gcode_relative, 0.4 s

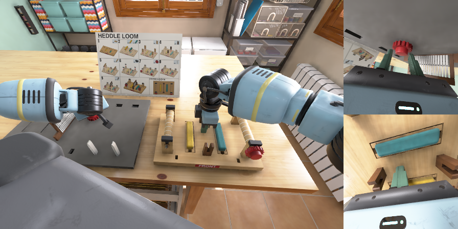R 520 63 36, 0 0 -100, -94 -35 0, 0. L 411 526 48, 30 64 -70, -91 42 0, 43. Base. Head 24 45. Camera 143 32 474, 65 29 -71, 40 -91 0

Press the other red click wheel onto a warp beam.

T1 G91 G1 X0.0 Y0.0 Z0.0 A0.0 B0.0 C0.0 S0.4
T2 G91 G1 X-0.6 Y-0.7 Z-0.6 A0.1 B-0.2 C0.0 S0.1
